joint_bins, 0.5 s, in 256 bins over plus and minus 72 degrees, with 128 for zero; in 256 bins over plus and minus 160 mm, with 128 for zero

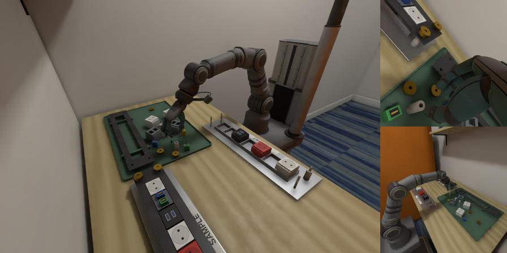R joints -4 19 4 77 -3 48 2, 589 74 89, 0 -1 -100, 99 11 0, 28, tips 12 19 104, 18 59 105, 3 59 105. Torso joints 356. Base. Camera 790 554 453, -40 -73 -55, -87 50 -3

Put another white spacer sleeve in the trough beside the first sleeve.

129 128 128 134 130 122 127 87 128 128 128 128 128 128 128 128 128 128 128 128 128
